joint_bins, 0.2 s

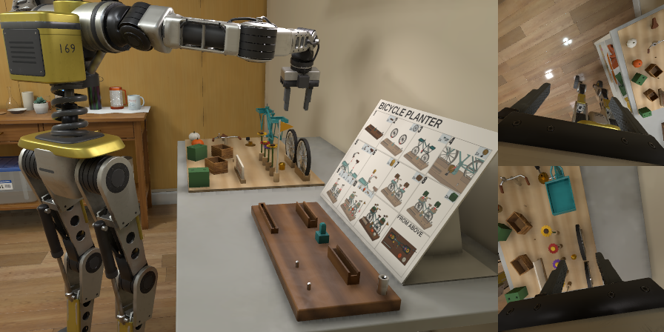R joints 44 81 -42 86 92 -80 -36, 432 -491 211, 20 16 -97, 61 -79 0, 54. L joints 122 52 -97 117 116 -98 65, 353 196 382, 0 0 -100, 0 -100 0, 110. Torso joints 484. Base. Camera -738 -936 404, 85 44 -30, 47 -88 1

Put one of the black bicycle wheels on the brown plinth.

121 127 125 128 128 139 127 125 128 128 128 128 128 128 128 255 128 128 128 128
